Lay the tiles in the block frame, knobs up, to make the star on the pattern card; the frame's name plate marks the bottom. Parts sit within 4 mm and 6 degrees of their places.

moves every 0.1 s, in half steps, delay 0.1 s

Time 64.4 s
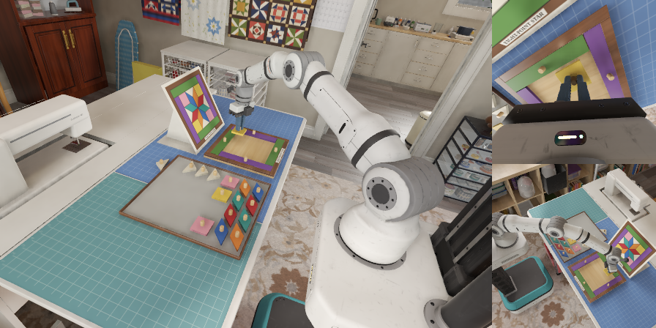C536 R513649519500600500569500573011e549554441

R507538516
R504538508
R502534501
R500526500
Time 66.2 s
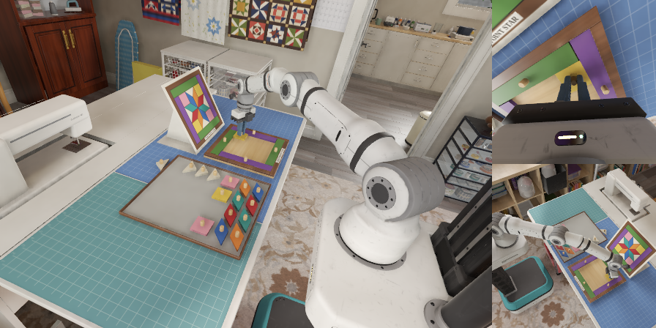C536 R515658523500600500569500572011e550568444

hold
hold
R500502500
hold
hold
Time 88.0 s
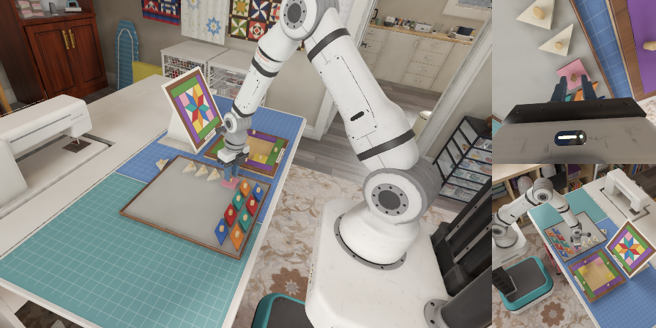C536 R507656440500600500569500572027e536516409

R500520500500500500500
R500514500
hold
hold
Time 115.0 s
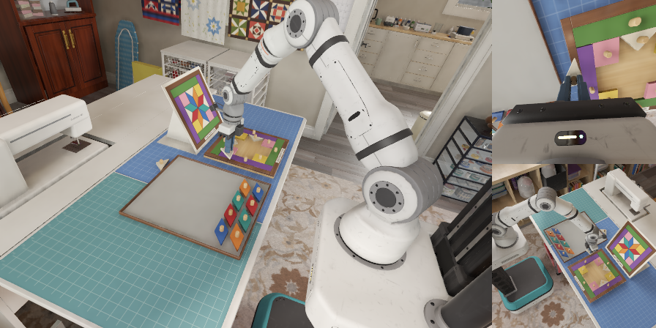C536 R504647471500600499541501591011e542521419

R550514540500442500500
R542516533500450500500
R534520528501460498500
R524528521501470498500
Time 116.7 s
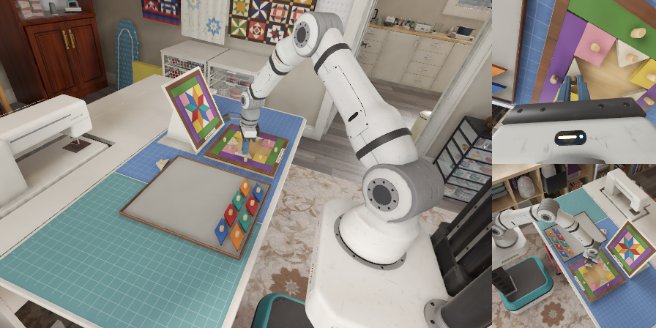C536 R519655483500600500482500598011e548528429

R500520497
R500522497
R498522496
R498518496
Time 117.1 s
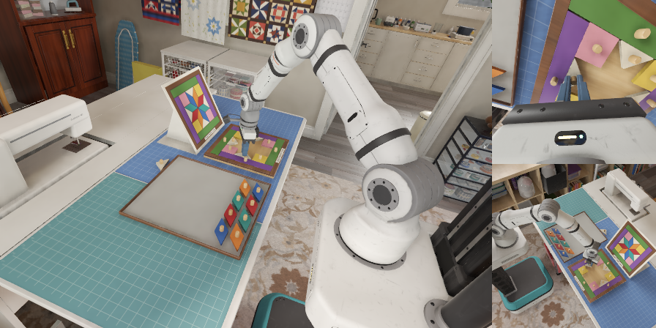C536 R519657482500600500482500598011e548529429

R500516497
hold
hold
R500502500500500500500
hold
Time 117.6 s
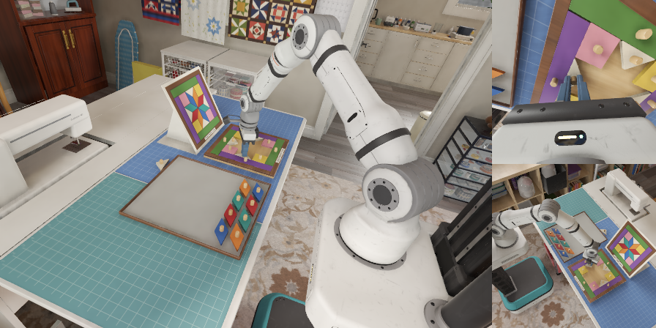C536 R519658482500600500482500598011e548529429

hold
hold
hold
hold
R500512500500500500516
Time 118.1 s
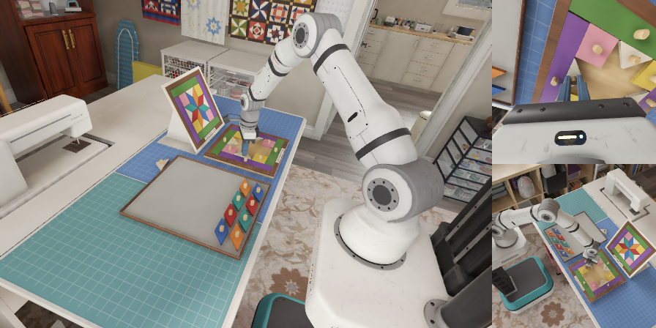C536 R519657482500600500482500598011e548528429

hold
hold
hold
R500510500
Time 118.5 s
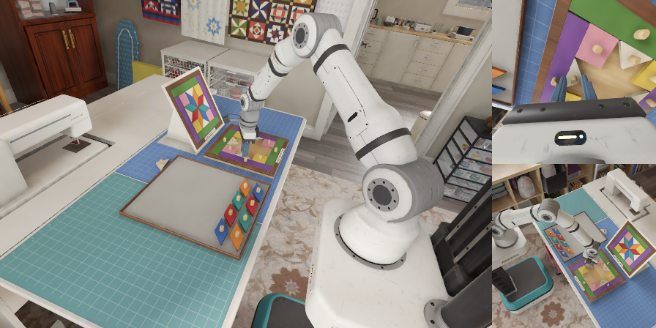C536 R519657482500600500482500598027e548528429

R501504498
R500498497
R497494495500502500500
R491492492500504500500
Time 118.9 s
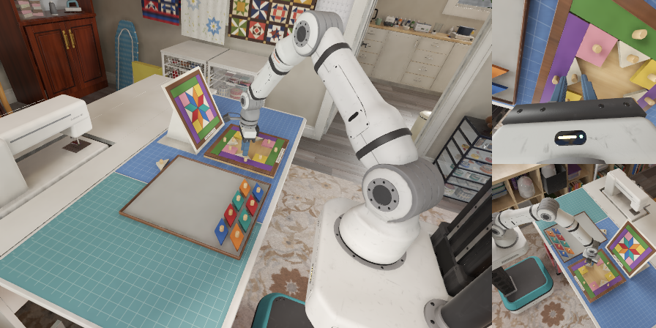C536 R519655482500600500482500598027e548527428

R475494486500508500500
R455500475500512500500
R435504466500518500500
R417504459500522500500
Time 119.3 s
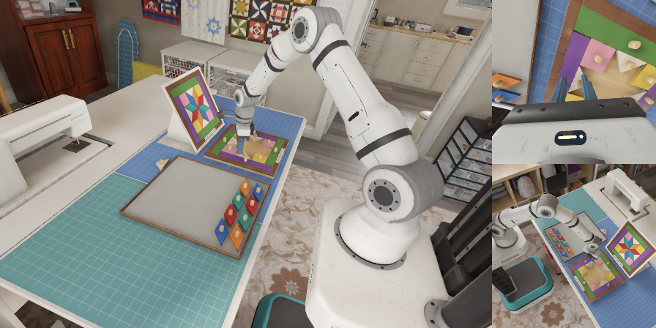C536 R512652478500600500490500599027e546525425

R406506457499524502500
R403508457499524502500
R402510461500526500500
R401510466500526500500
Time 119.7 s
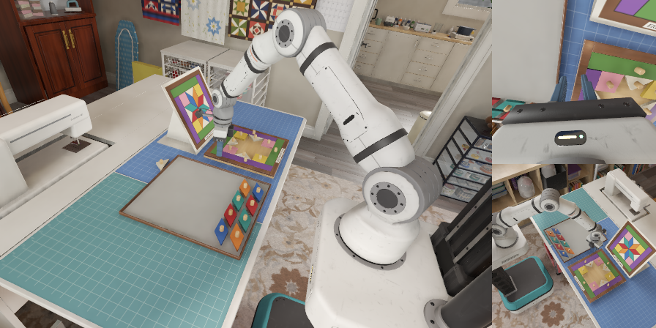C536 R491650469500600500508500600027e535526419

R398510469499526502500
R398512471499526502500
R397512476500524500500
R396514477502524501500
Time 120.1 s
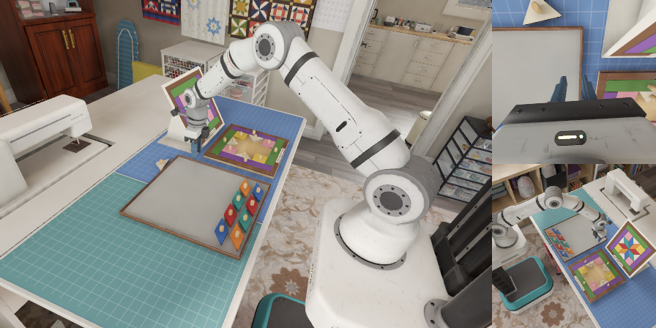C536 R469650462501600500527500596027e524533414

R398518481500524503500
R402520485499524502500
R417522490500522500500
R433526493502516501500
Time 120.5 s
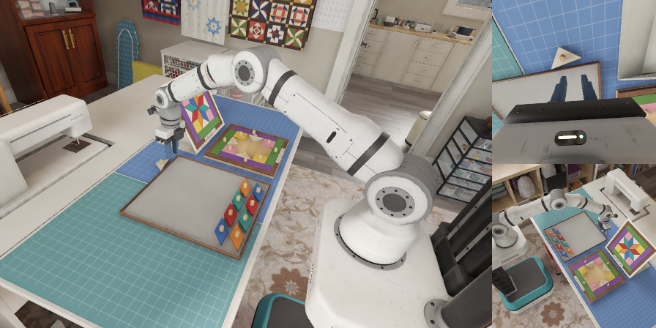C536 R448652459501600499544500590027e514547410

R459526496500510503500
R480524499
R492518501500502500500
hold
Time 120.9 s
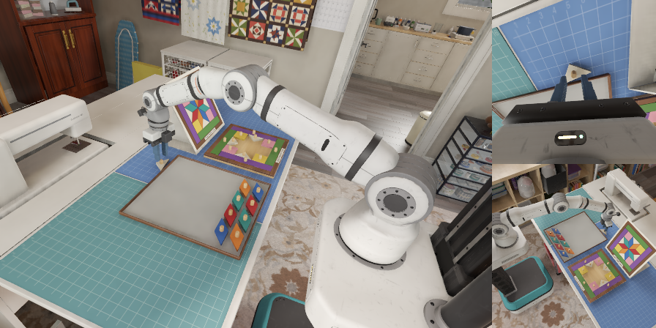C536 R440655458500600500550500587027e509558409

R500512500
hold
hold
hold
R502522501
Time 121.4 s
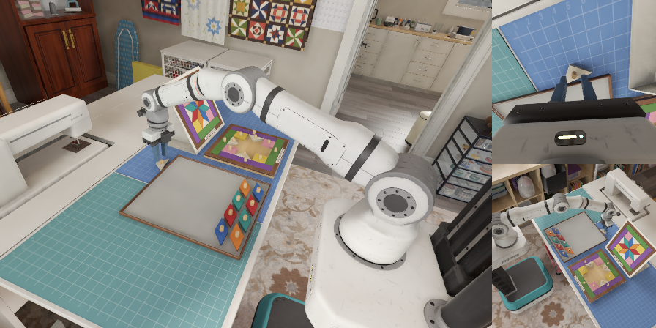C536 R440655458500600500550500586027e509559409

R502532501
R500538500
R499536502500500500472
R499528502
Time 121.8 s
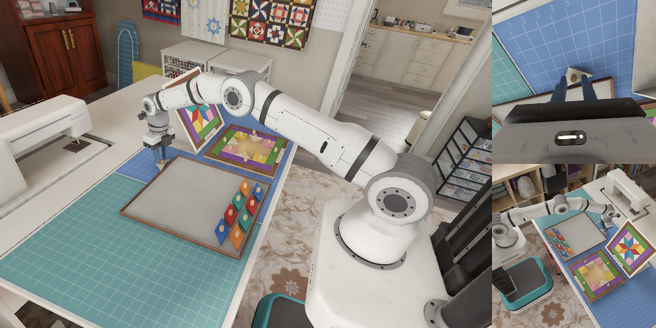C536 R440659458501600500550500586027e509562409

R500520500
hold
R501514498
hold
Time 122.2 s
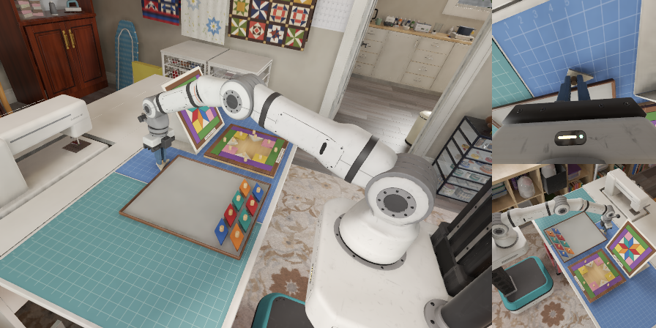C536 R440661458500600500550500586011e508564410

hold
R500498500
R501480498
R506460500
R513452503
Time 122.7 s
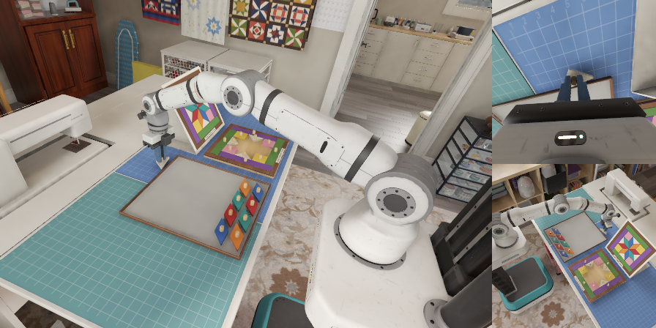C536 R440656458500600500550500586011e509562409

R533464507500502500500
R555482510
R578494514500504500500
R594500519500504500500
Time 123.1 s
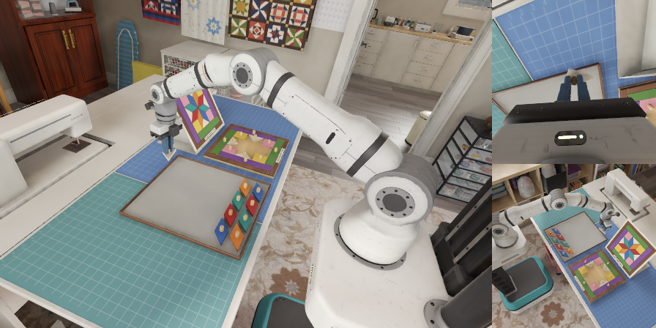C536 R448648460500600500551500586011e513548410

R604504523500504500500
R606506527500504500500
R607508528498504499500
R606510530498506499500
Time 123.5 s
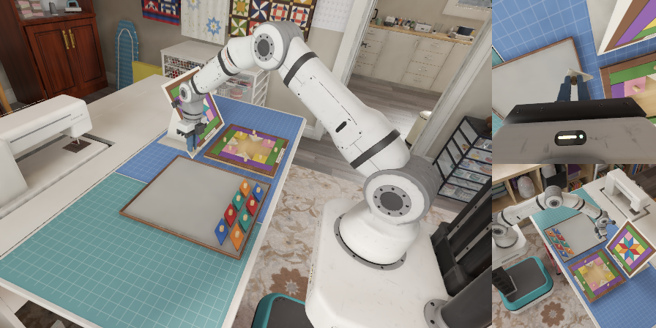C536 R471646465499600500554500584011e524533413

R605510531
R605510534501504498500
R602510537501506498500
R601512539
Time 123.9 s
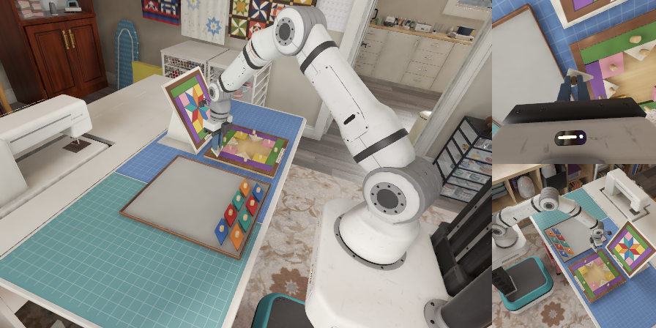C536 R494646472500600500557500582011e535525418

R603512540498504499500
R603514543500506500500
R602516544501506498500
R599516544501504498500
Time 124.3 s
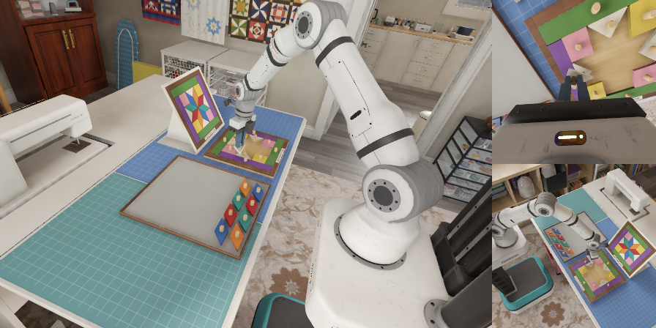C536 R516646481499600500560501580011e547522424

R592516544500504500500
R586516544500504500500
R573518538501504498500
R559522532
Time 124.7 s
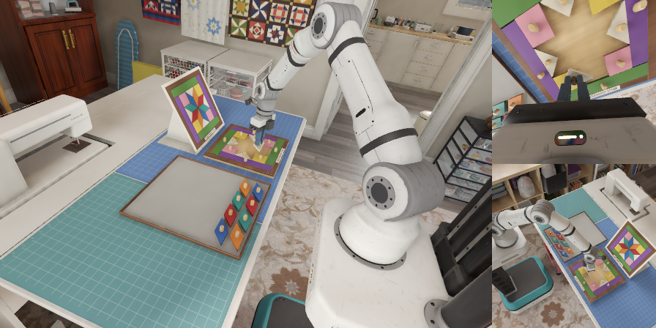C536 R535647490499600500563501578011e558522429

R543528523498502499500
R528534516
R515536510
R507538504
